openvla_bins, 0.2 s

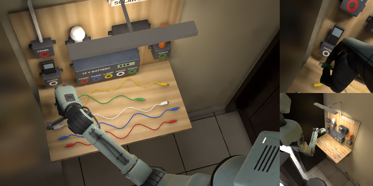R -319 44 1479, -33 27 90, -20 -96 21, 0, tips 22 43 128, 25 66 131, 8 54 75, -14 51 67. Base. Camera 2405, 7 -43 -90

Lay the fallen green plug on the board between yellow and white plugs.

135 141 157 137 128 132 0 128 128 128 128 128 128 128 128 128 128 128 128 128 128 128
